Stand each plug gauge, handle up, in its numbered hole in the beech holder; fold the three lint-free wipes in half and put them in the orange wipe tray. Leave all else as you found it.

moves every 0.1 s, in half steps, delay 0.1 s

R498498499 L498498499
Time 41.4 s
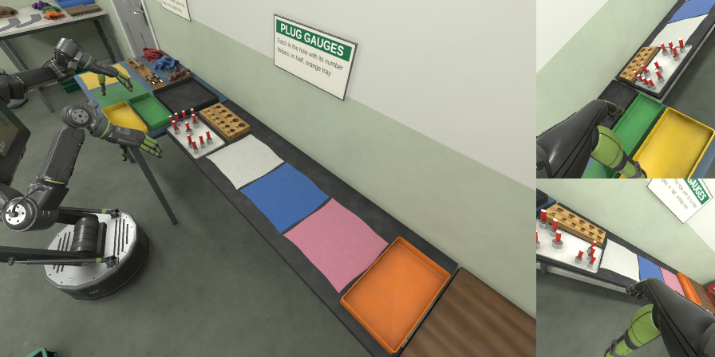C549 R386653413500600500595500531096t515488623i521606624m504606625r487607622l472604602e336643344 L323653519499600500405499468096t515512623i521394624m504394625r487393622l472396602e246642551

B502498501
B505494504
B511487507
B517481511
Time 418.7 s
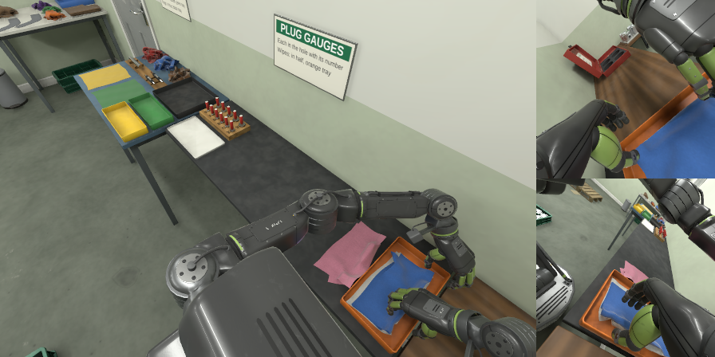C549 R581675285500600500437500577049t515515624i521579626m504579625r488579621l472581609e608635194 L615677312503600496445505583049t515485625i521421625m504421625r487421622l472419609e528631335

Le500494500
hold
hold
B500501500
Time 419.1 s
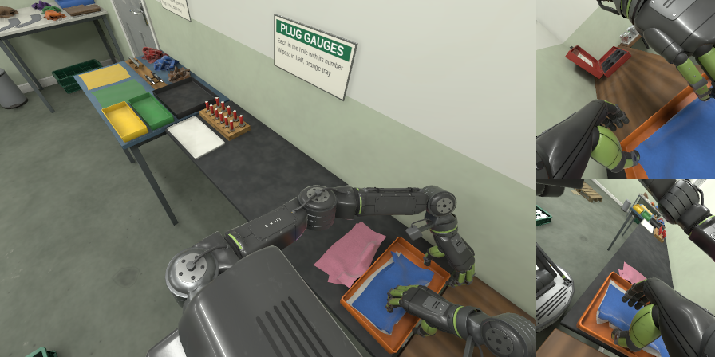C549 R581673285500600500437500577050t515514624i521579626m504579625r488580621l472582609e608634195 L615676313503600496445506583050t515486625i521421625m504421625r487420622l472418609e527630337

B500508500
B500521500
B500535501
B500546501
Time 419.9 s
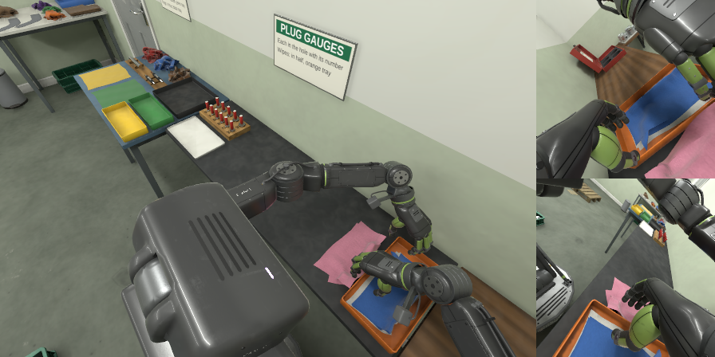C549 R561673310500600500436500577050t515514624i521579626m504579625r488580621l472582609e592634217 L595676338503600495444506583050t515486625i521421625m504421625r487420622l472418609e510630359

B500544501
B500533500
B500520500
L502498492
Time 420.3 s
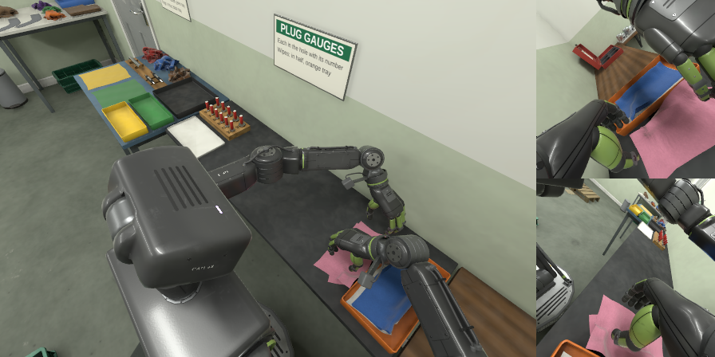C549 R550673324500600500436500577050t515514624i521579626m504579625r488580621l472582609e579634232 L584676352504600495444506583050t515486625i521421625m504421625r487420622l472418609e498630374

hold
hold
hold
hold
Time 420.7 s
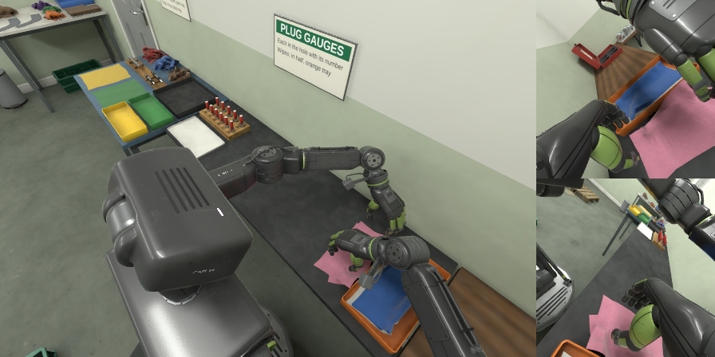C549 R551674323500600500436500577050t515514624i521579626m504579625r488580621l472582609e578634233 L585676351503600496444505583050t515486625i521421625m504421625r487420622l472418609e497630375

hold
hold
R499498498
hold
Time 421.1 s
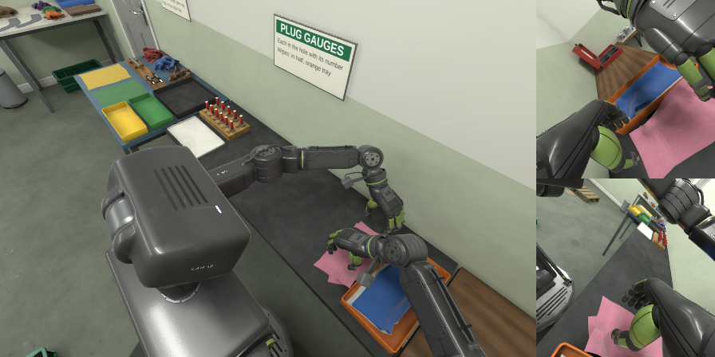C549 R550673324500600500436500577050t515514624i521579626m504579625r488580621l472582609e578634234 L584676352503600496444506583050t515486625i521421625m504421625r487420622l472418609e497630375

hold
R495500503t500506500i500494500m500495500r500495500l500493500 L495498505t500494500i500508500m500505500r500505500l500508500
R491502504499500498500l500490500 L494500509502500501500i500510500l500510500
R488504505497500497500i500494499m500495500r500495500 L492500514504498501500i500505500m500505500r500505500l500504500
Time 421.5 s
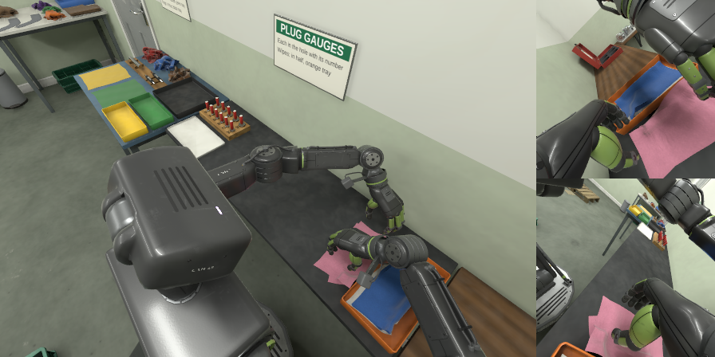C549 R550674324500600500436500577045t515517624i521577626m504577625r488577621l472578610e578634234 L584676352503600496444505583044t515483625i521425625m504423625r487423622l472422609e497630375

R486504507497500497500t500504500i500494499m500495500r500495500 L491500520504498501500t500495500i500504500m500505500r500505500l500504500
R483508508497500497500t500503500i500496500m500495500r500495500 L489502526504498501500t500496500m500505500r500505500
R479512509495500497500t500503500 L489504528506498502500t500499500i500499500m500501500
R479514509495500495500t500501500i500500501m500499500 L488506530506498502500t500495499i500503500m500501500
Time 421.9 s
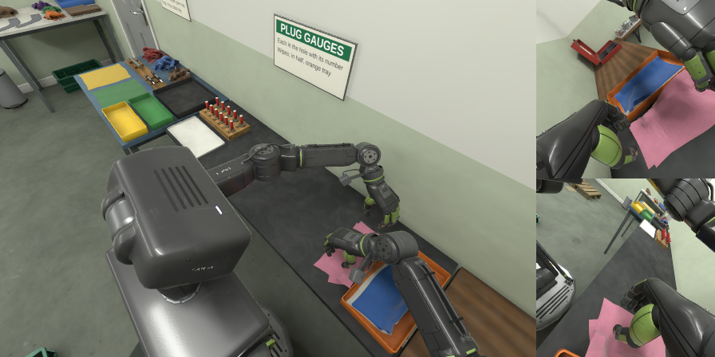C549 R547676326502600497436504577034t515522624i521570625m504570625r488571621l472572610e578634237 L582677357502600499443502582033t515478625i521430625m504429625r487429622l472428609e495629377

R481514508495500495500t500507499i500496499m500498499 L488506532505496503500t500499500i501500500
R484516506495500497500t500502500i500498500m500499500 L486510529505496503500t500493499i500504500m500503500
R486520505493500496500t500508499i500495499m500497500 L487512528508498502500t501488498i500506499m500505499
R491522504493500494500t500498500i500502500m500501500 L490518524508498502500t500501500i500499500m500501500
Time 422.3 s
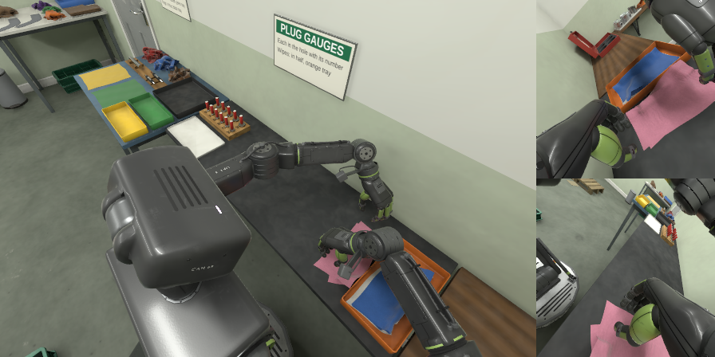C549 R544680327505600493437509577027t515526624i521568625m504569625r488570621l472572610e579635241 L580679364500600504441497581027t515473624i521432625m504431625r487430622l472428609e494630379

R494522500495500495500m500501500 L492522523506496502500
R496522499495500495500 L492526516506496502500
R496522499495500495500 L494530509506498502500i500499500
R498522499495500497500 L497532503505498503500
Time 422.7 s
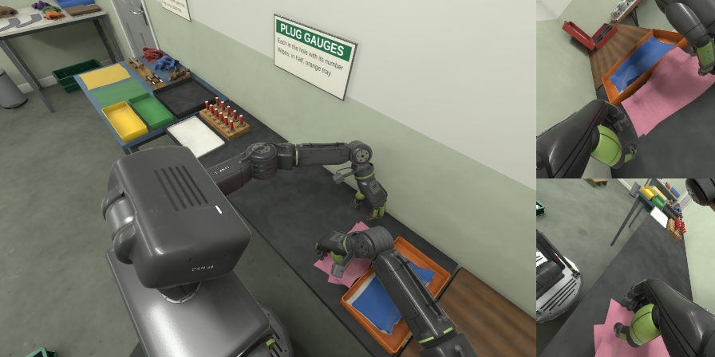C549 R543685327509599489437515576030t515524624i521569625m504569625r488570621l472572610e579636244 L579685369498600509439492579029t515475624i521431625m504431625r487430622l472428609e493631380

R499522498495500497500 L498530501505498503500
R499518498495500495500 L498526499506498502500
R498514499 L499522498506498502500
R498510501499500498500 L497516497504498501500
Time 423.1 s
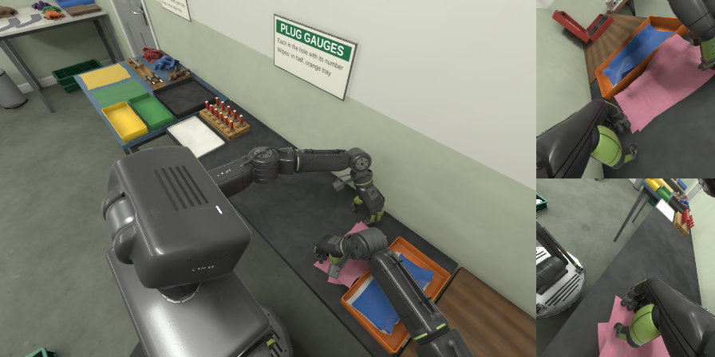C549 R543690327512598485438520576030t515524624i521569625m504569625r488570621l472572610e578637246 L579692369496599513438487578030t515476624i521431625m504431625r487430622l472428609e494634378

R498506499 L496510499
R498502499498500499500
hold
hold
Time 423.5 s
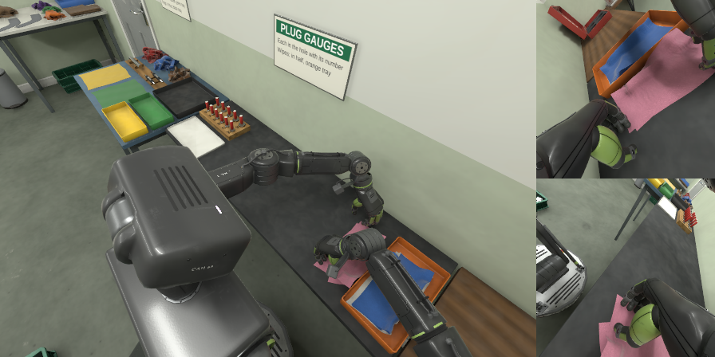C549 R543692327513598484438521575030t515524624i521569625m504569625r488570621l472572610e578638247 L579694369495599514438486577030t515476624i521431625m504431625r487430622l472428609e494635378

hold
R498498499 L498498499
R498500499 L498500499
R498502499
R498504499 L496500501
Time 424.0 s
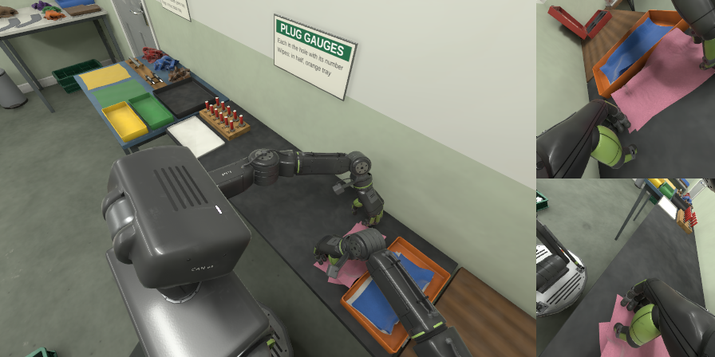C549 R543692327513598484438521575030t515524624i521569625m504569625r488570621l472572610e578638247 L579694369495599514438486577030t515476624i521431625m504431625r487430622l472428609e494635378

L496500501
R498502499
R498502499 L496500499
R498502499
